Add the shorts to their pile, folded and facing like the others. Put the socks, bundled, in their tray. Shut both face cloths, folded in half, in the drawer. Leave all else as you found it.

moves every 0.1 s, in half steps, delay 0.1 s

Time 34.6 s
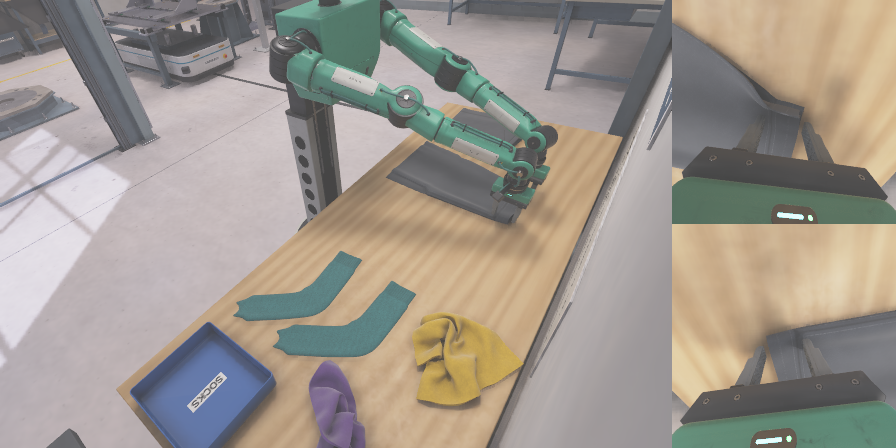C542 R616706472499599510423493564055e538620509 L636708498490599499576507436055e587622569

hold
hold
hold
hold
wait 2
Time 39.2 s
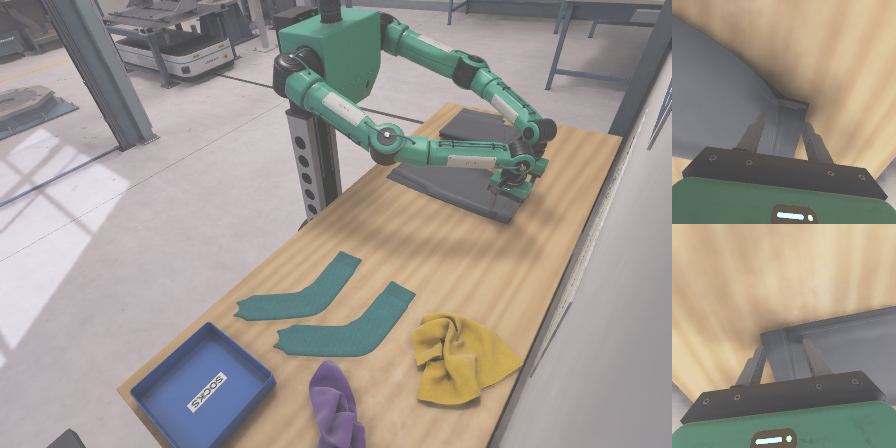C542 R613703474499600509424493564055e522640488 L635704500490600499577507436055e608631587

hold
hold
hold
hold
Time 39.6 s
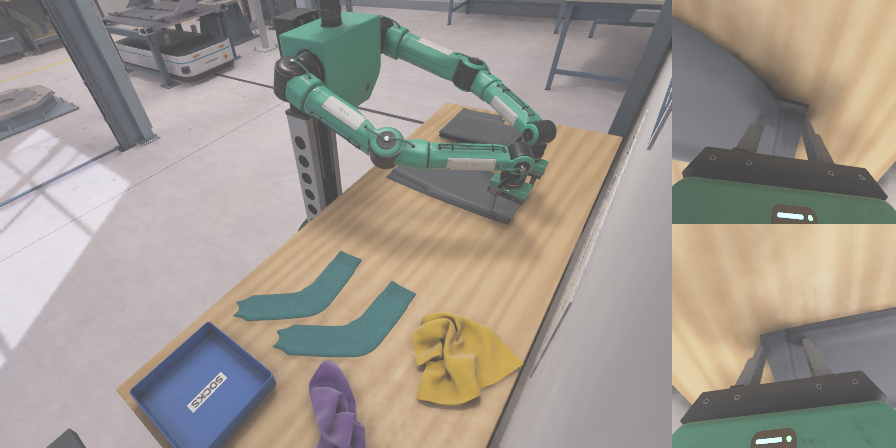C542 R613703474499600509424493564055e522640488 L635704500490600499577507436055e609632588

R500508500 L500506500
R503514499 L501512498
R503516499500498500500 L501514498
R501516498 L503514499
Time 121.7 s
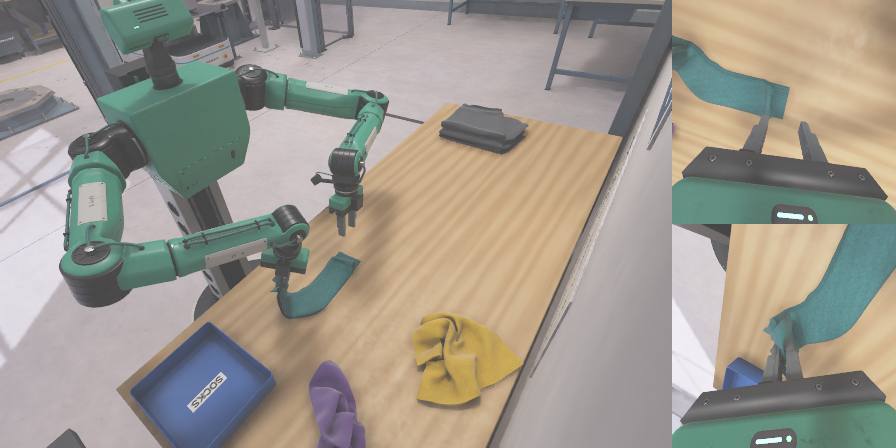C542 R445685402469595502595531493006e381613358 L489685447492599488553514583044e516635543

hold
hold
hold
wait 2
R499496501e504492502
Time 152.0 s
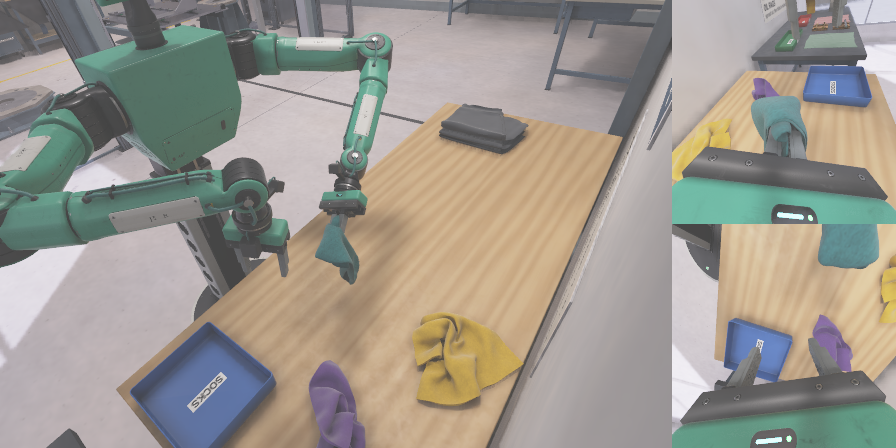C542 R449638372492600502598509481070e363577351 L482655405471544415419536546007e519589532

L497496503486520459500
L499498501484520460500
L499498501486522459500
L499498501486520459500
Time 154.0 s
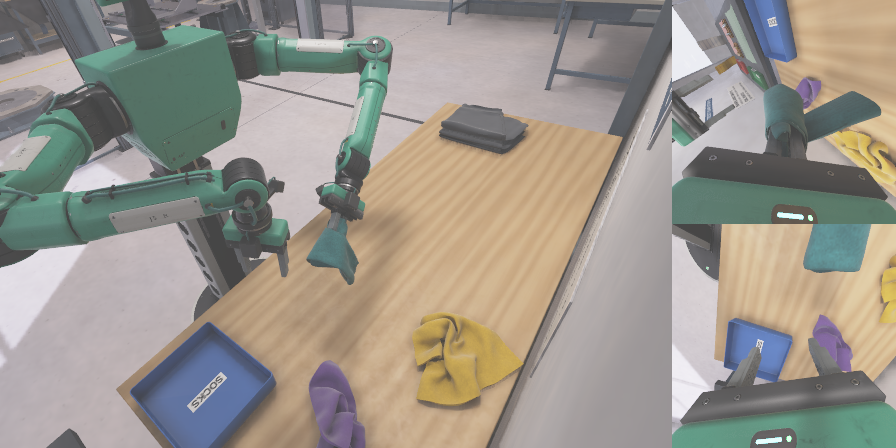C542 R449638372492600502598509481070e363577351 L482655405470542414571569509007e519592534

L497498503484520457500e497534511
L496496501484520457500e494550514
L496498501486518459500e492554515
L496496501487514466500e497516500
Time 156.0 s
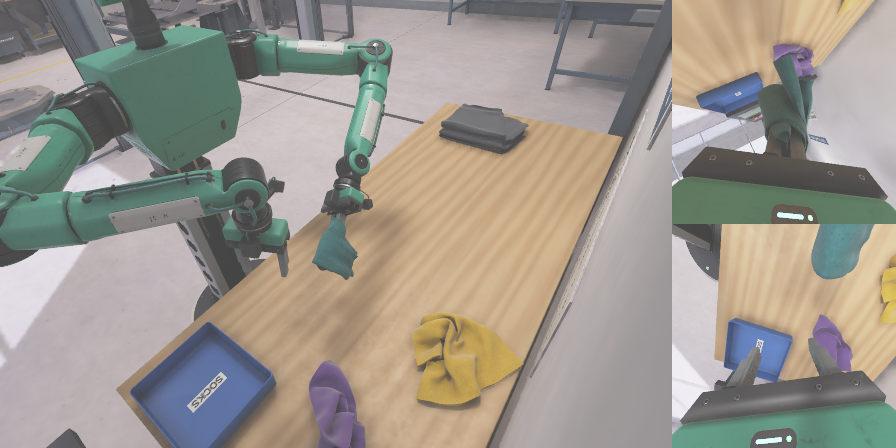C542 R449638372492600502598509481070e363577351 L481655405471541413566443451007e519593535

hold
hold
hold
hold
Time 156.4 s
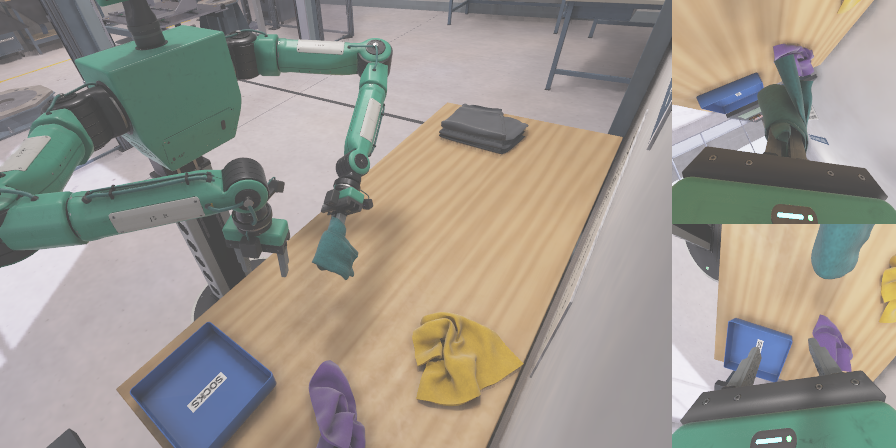C542 R449638372492600502598509481070e363577351 L481655405471541413566443451007e519593535

hold
hold
hold
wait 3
L476490501503490533500
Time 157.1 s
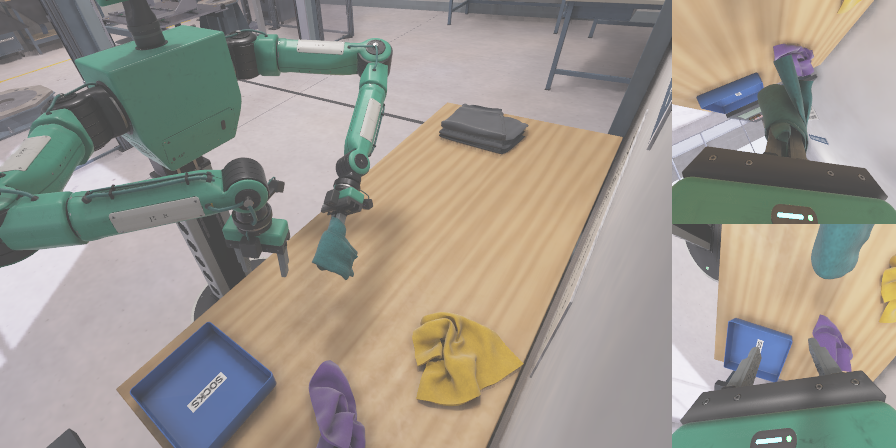C542 R449638372492600502598509481070e363577351 L481655405471541413566443451007e519593535

L455484501508480567500
L455480504510478578500
L460478504510478578500
L466476507512480577500
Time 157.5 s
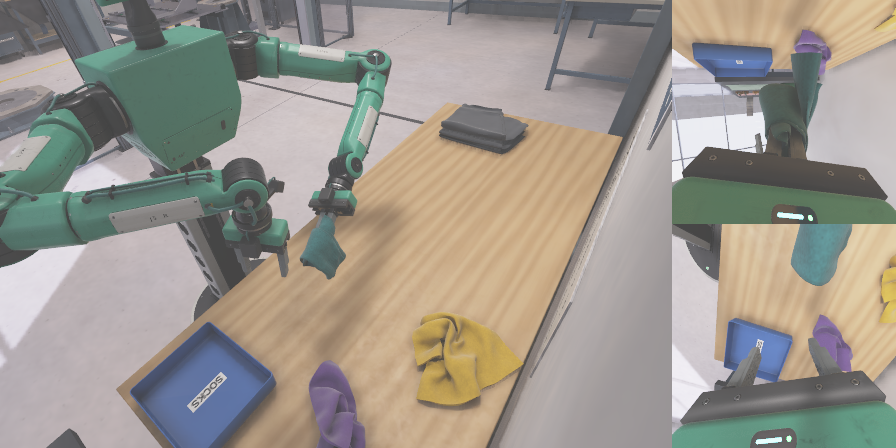C542 R449638372492600502598509481070e363577351 L472651405466530411592492462007e517605539

L470476509512482577500
L476474512512482577500
L480474513512482577500
L487472515512484577500
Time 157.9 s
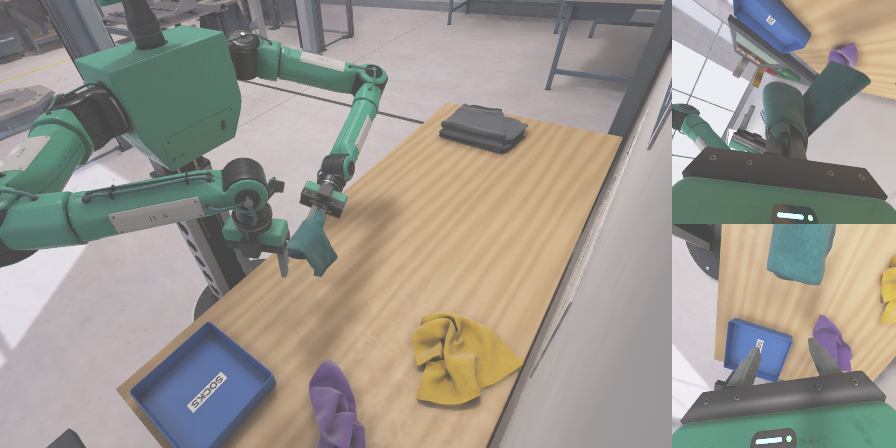C542 R449638372492600502598509481070e363577351 L467646407465518408584549478007e513617545

L491472517512486577500
L495472518510486575500
L497474520510488575500
L502474523510490575500
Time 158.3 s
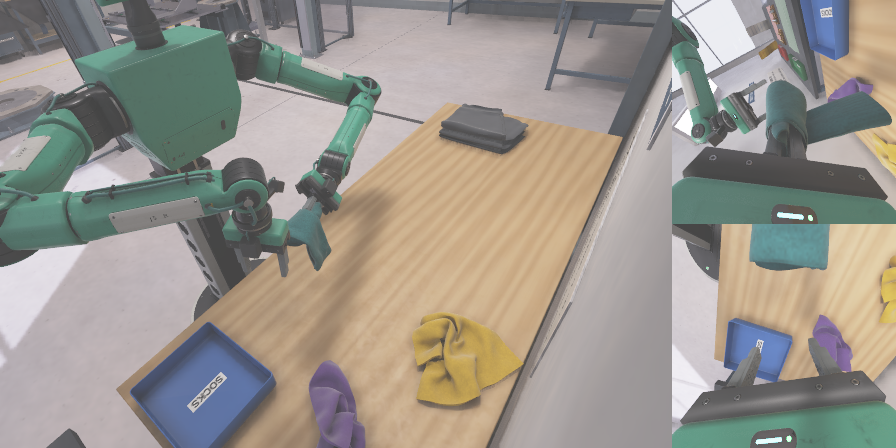C542 R449638372492600502598509481070e363577351 L467640411468506405537593493007e509627552

L505474523508490572500e482528528
L505478520506492562500e478536526
L504484519505494550500e462552524
L505484517506494544500e467544523
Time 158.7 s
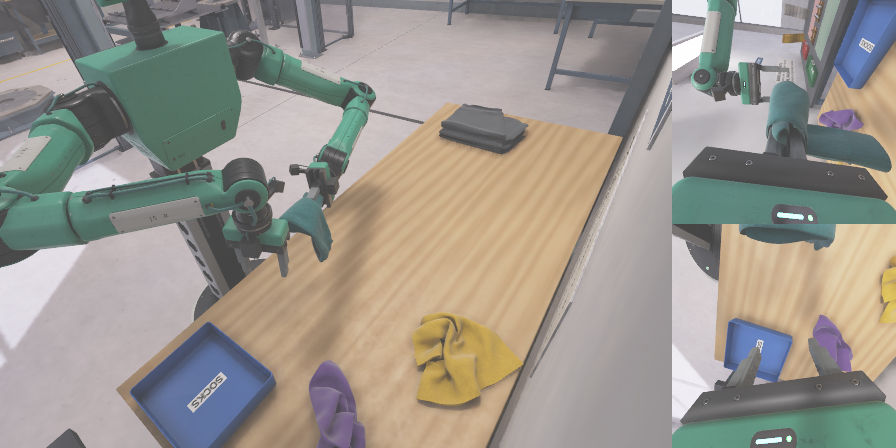C542 R449638372492600502598509481070e363577351 L469636415473499404497600500007e503635559

L501488513508498553500e487514512
L497490506512500565500e503496500
L497494500516502573500
L494496500517504574500
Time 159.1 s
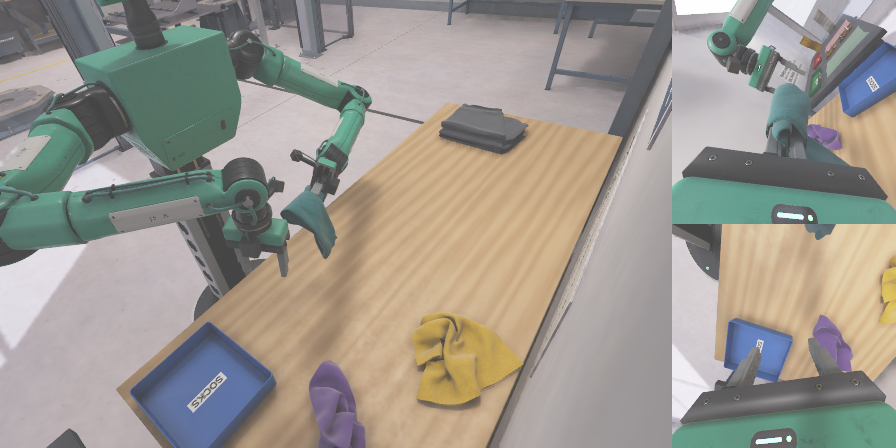C542 R449638372492600502598509481070e363577351 L470635417475496403451587509007e502636561

L496494501517504574500
L496494501517504574500
L497494503519504573500
L497496503519504573500
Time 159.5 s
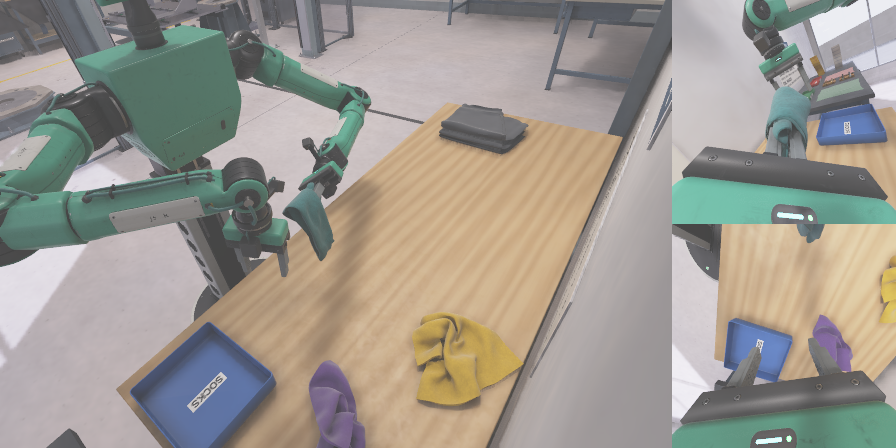C542 R449638372492600502598509481070e363577351 L469634417475496403410538522007e502636561

L499496501519504573500
L497496500517504574500
L497496500517504574500
L497496503519504573500
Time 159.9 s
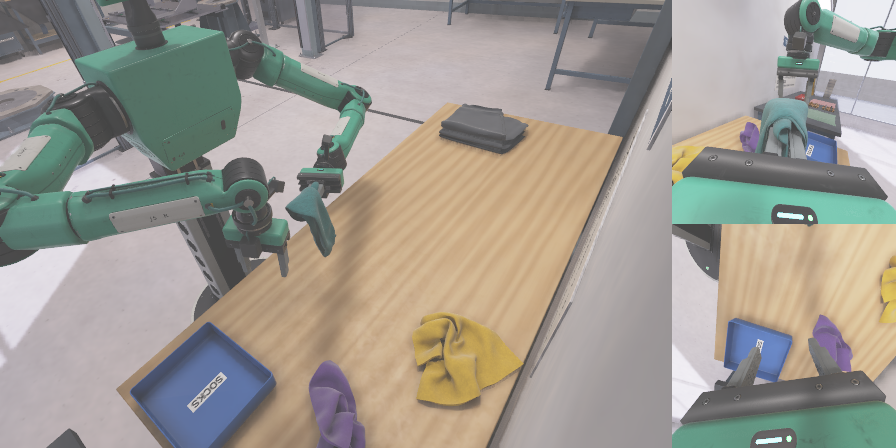C542 R449638372492600502598509481070e363577351 L469634417475496403404487526007e502637561

L497494503518504571500
L497496503516502573500
L499496501517504574500
L499496501519504573500
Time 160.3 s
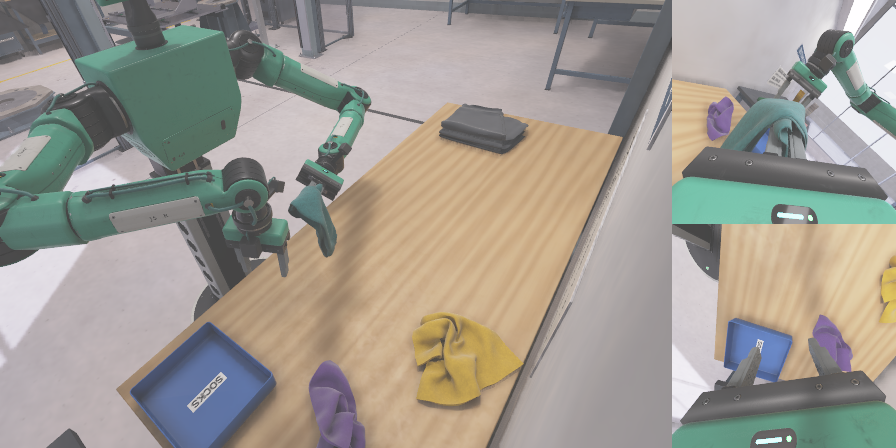C542 R449638372492600502598509481070e363577351 L469633417475495403428434522007e502637561

L499496501519504573500
L497496503517504574500
L497496503517504574500
L499496501519504573500
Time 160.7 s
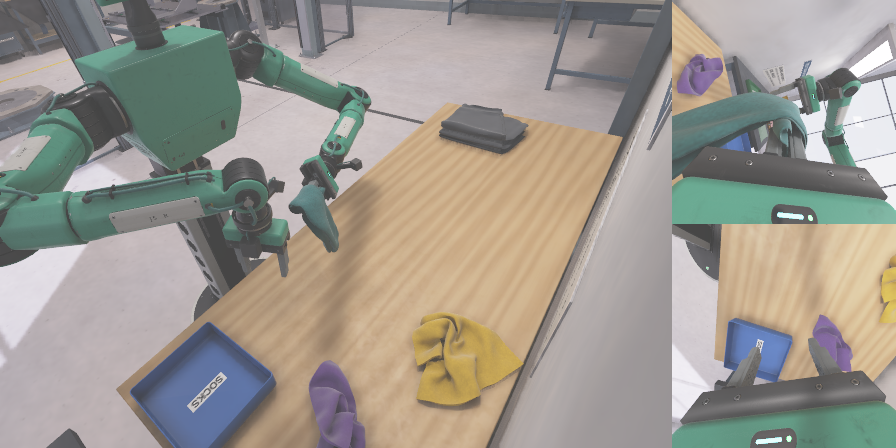C542 R449638372492600502598509481070e363577351 L469633417475495403477403511007e501637561

L499494501518506571500
L497496503516506573500
L497496503517504574500
L496496501519504573500
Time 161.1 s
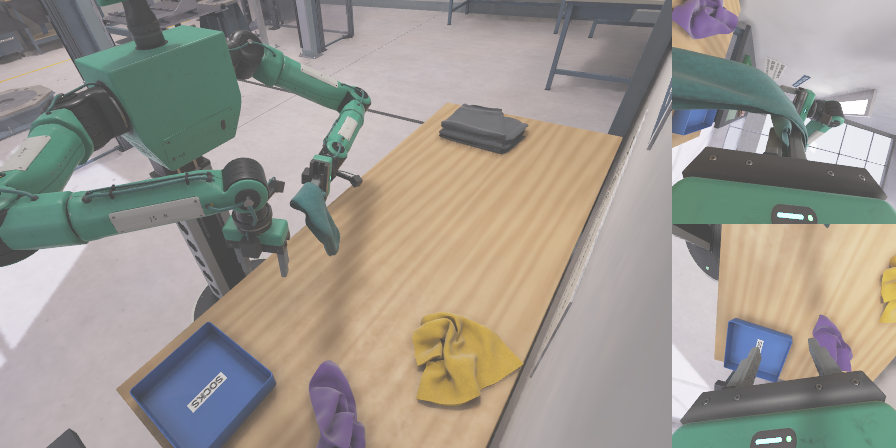C542 R449638372492600502598509481070e363577351 L469632417475494403533406497007e501637561

L497496500519506573500
L499496501517506574500
L499496501517504574500
L497496503519506573500
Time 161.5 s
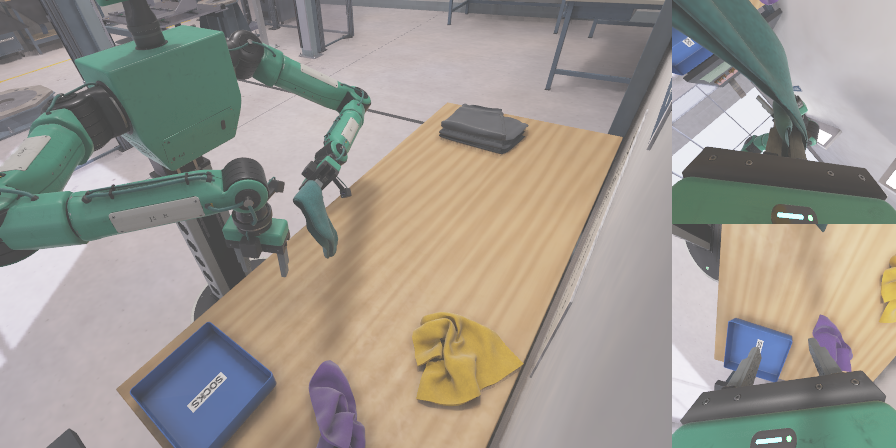C542 R449638372492600502598509481070e363577351 L469631417475494403582446482007e501638561

L497496503518506571500
L497496503518504571500
L496496501517506574500
L497494500517506574500
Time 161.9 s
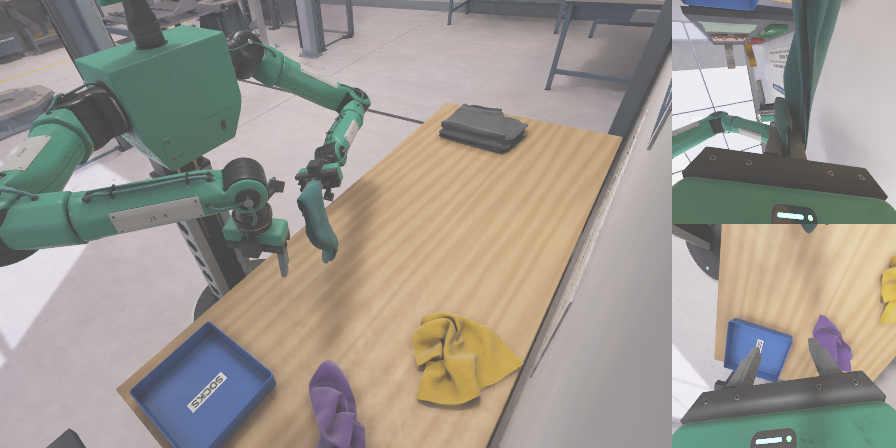C542 R449638372492600502598509481070e363577351 L468631417475493403597494475007e501638561

R499498501 L499496501519506573500
L497496503519506573500
L497496503517506574500
L496496501517506574500
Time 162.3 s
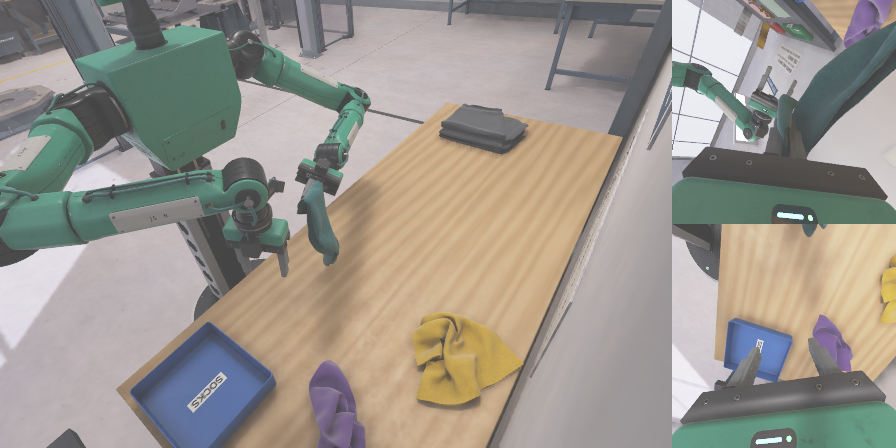C542 R449638372492600502598509481070e363577351 L468630417475493403582551475007e501638561

L496496501519506573500
L497494503518506571500
L497494503516506573500
L496496501517506574500
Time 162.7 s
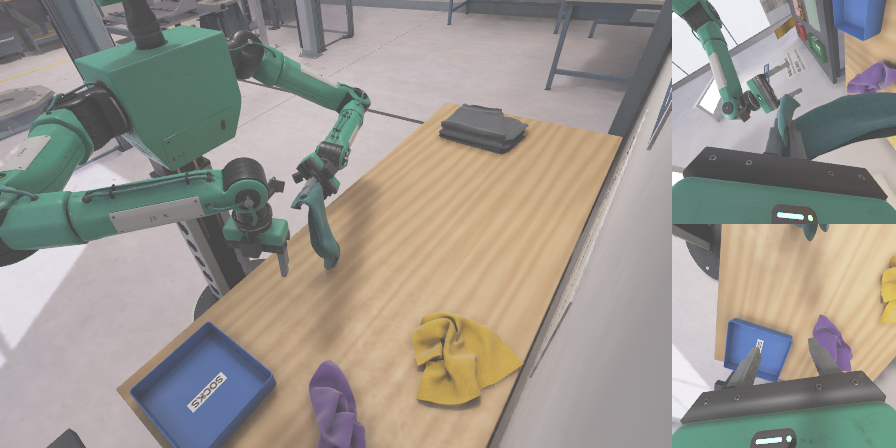C542 R449638372492600502598509481070e363577351 L469630417475492404533593484007e501637561

L496496501519506573500
L496494501519506573500
L496494501517506574500e504496496
L494494503517506574500
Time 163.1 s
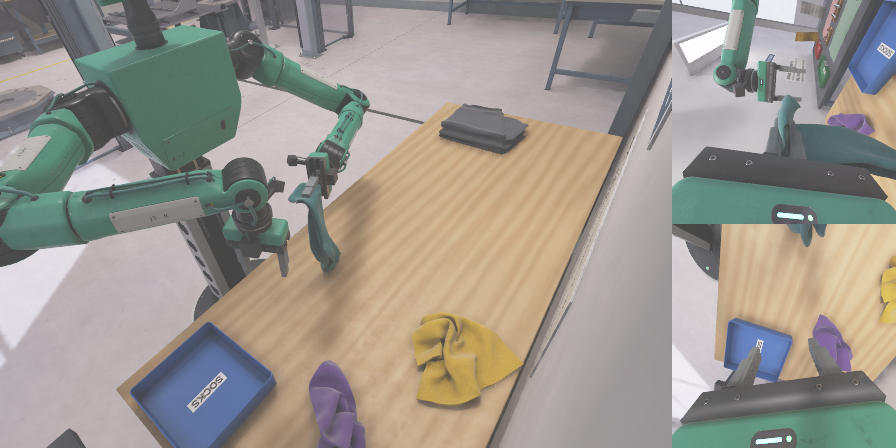C542 R449638372492600502598509481070e363577351 L468629417475492404484599496007e501638561

L496494501519506573500e494510497
L496494501518506571500e468546498
L496496501512504551500e465548497
L496496501505502520500
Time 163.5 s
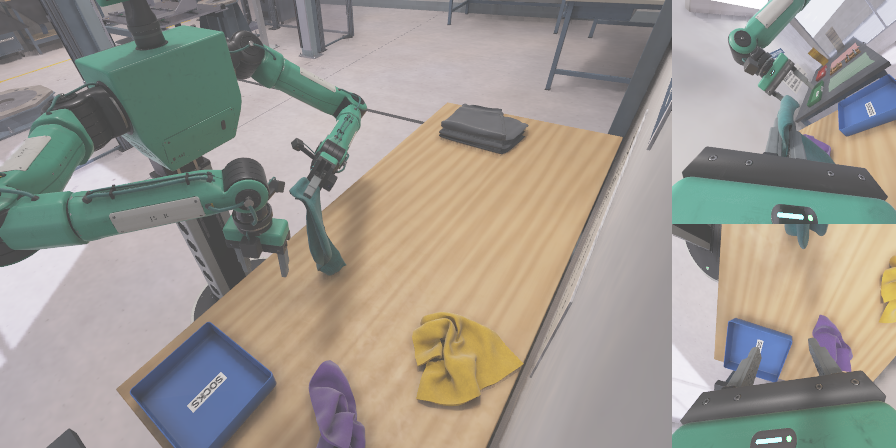C542 R449638372492600502598509481070e363577351 L468629417475492404439578509007e496645561

hold
hold
hold
hold
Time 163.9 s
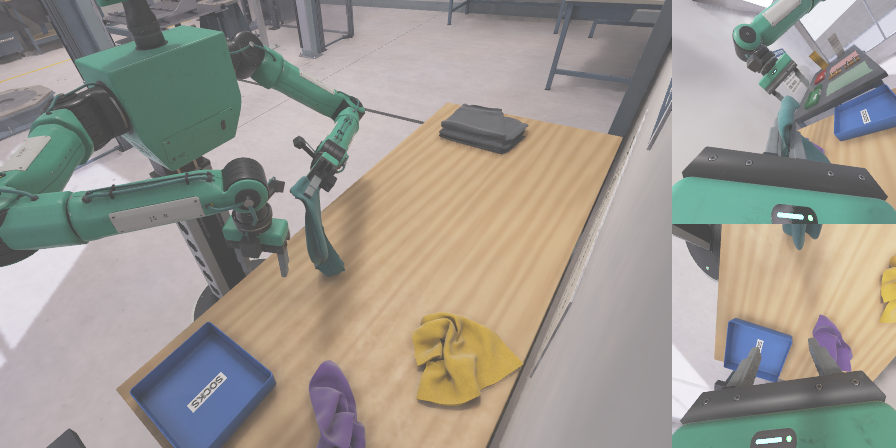C542 R449638372492600502598509481070e363577351 L468629417475492404438578510007e496645561

hold
hold
hold
hold
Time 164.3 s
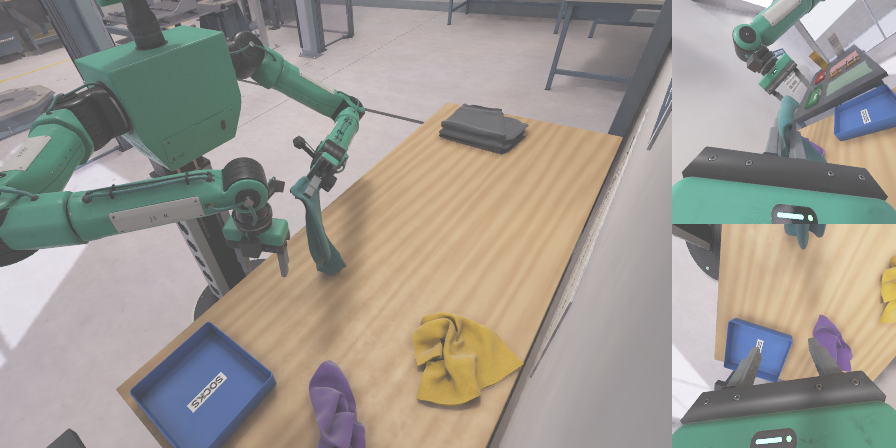C542 R449638372492600502598509481070e363577351 L468629417475492404438578509007e496645561

hold
hold
hold
hold
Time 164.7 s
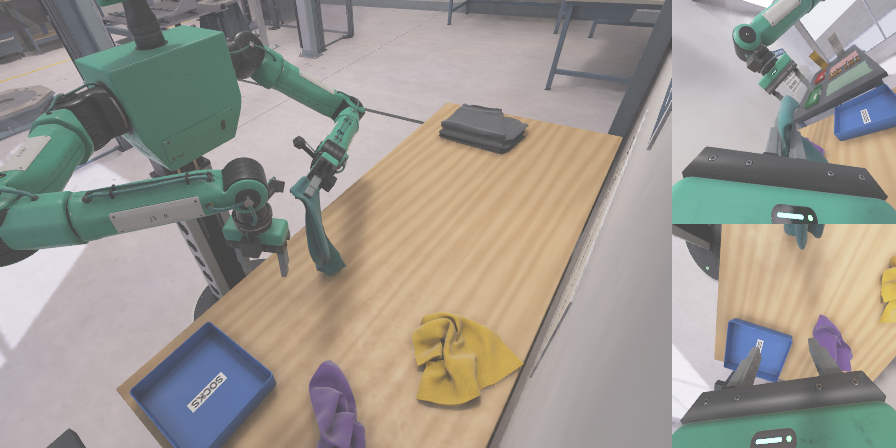C542 R449638372492600502598509481070e363577351 L468629417475492404438578509007e496645561

hold
hold
hold
L486490500493498487500e504496493
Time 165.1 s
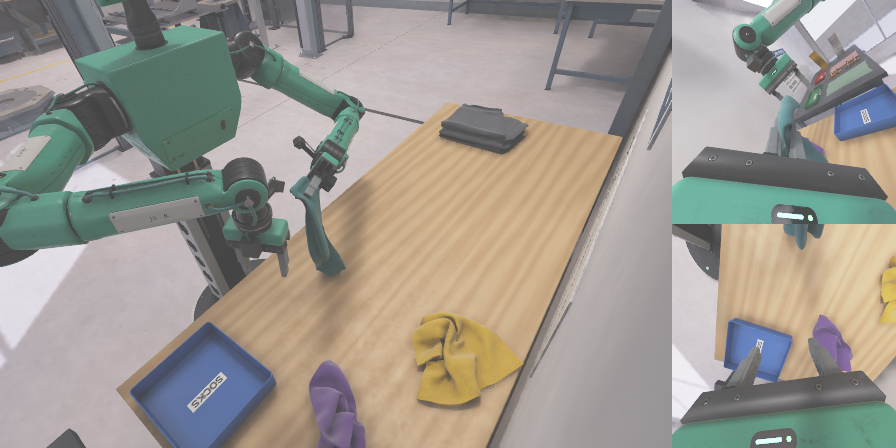C542 R449638372492600502598509481070e363577351 L468629417475492404439579509007e496645561

L479484498485496473500e503500489
L476482498483496470500e493510487
L476482498484496468500e489516486
L476478498483494467500e488516487
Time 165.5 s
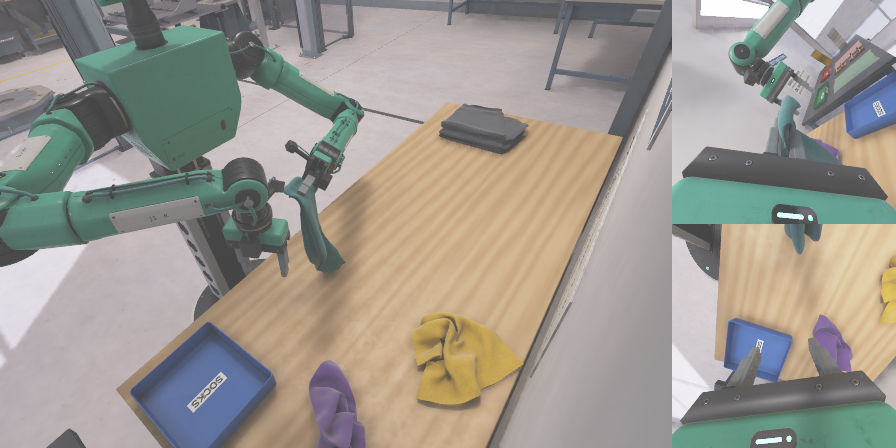C542 R449638372492600502598509481070e363577351 L464626416475486404457590498007e494647559

L475478499481494468500e488516487
L476480501481494468500e489514488
L476478501481492468500e491514487
L476478501483492470500e489514486
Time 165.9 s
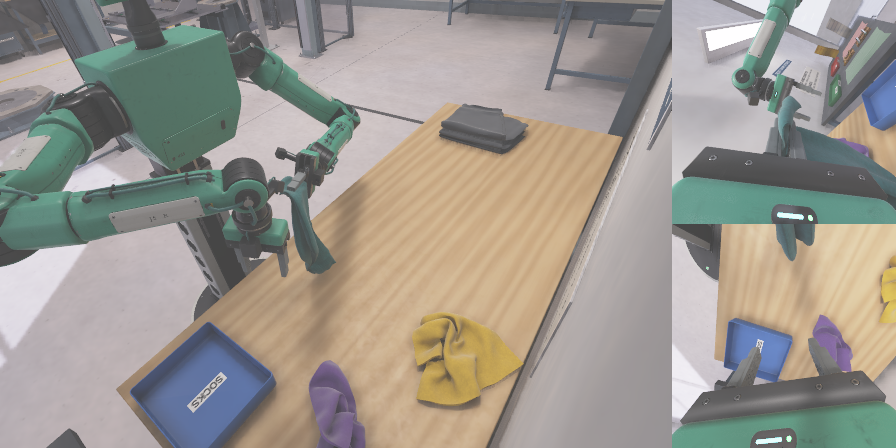C542 R449638372492600502598509481070e363577351 L460622416476479405480597483007e490652557

L476478501483492470500e489514486
L477478502481490468500e489514488
L480478505483490467500
L487486504486490464500
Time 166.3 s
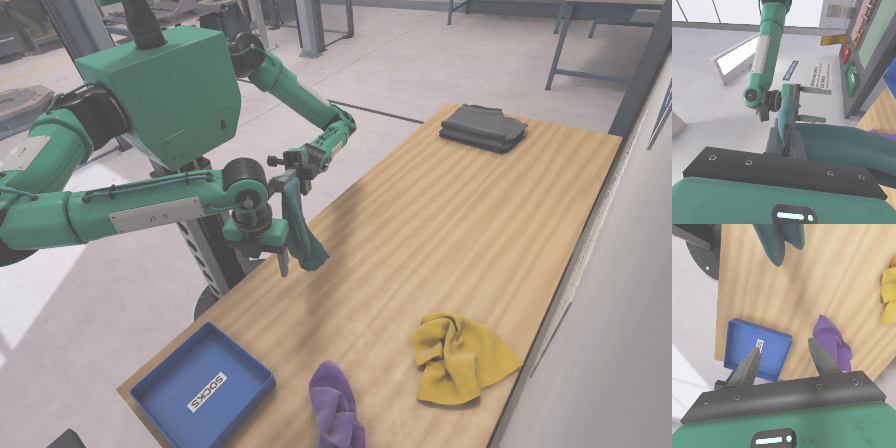C542 R449638371492600502598509481070e363577351 L455617416476472407505595470007e486656555

L496494501487488457500
L499498501487486454500
L499498501489484456500
L497498503489484456500
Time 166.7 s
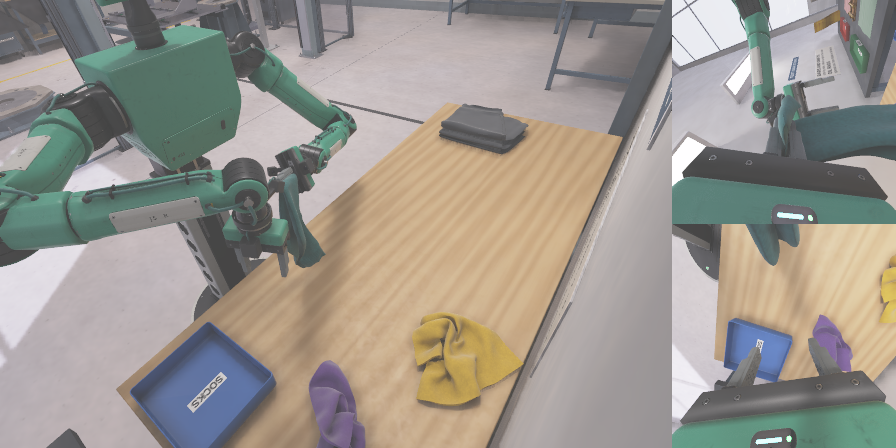C542 R449638371492600502598509481070e363577351 L455617416476471407539584463007e486656555

L497498503489486456500
L499498501489486456500
L500498500489486456500
L499498501489486456500
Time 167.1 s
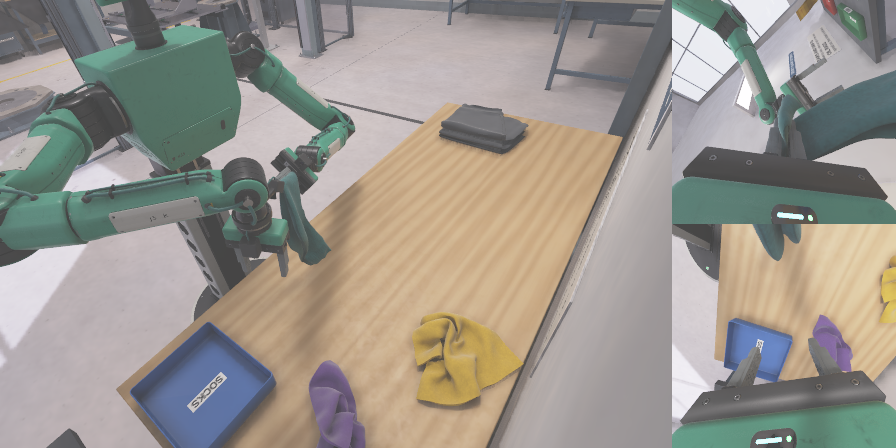C542 R449638372492600502598509481070e363577351 L455617416476471407569562463007e486656555

L498498504489486456500
L498498504489486456500
L499498501489486453500
L499498501489486453500
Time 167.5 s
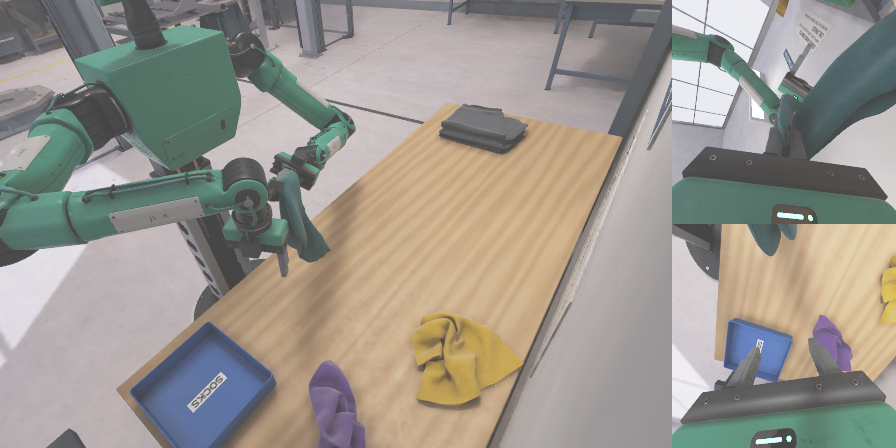C542 R449638372492600502598509481070e363577351 L455617416476471407589531467007e487656555

L499498501489486456500
L499498501489486456500
L499498501489486456500
L499498501489484456500
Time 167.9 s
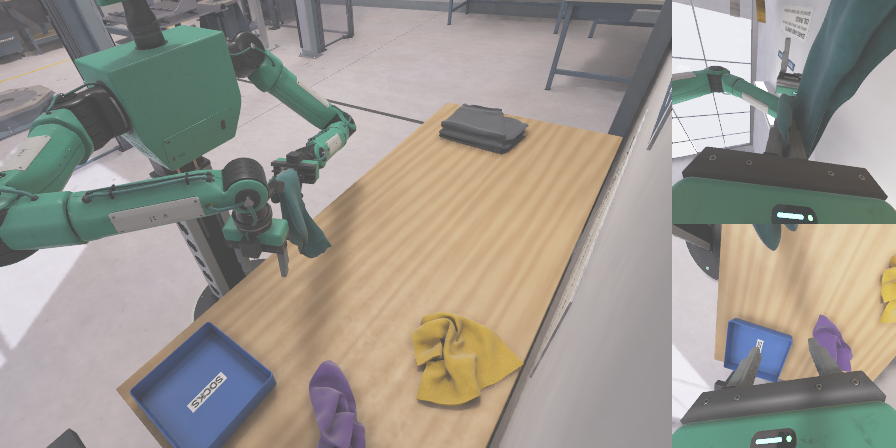C542 R449638372492600502598509481070e363577351 L455617416476471407597496476007e487655555

L497498503489484456500
L497498503489486456500
L500500503489486456500
L500500503487486454500
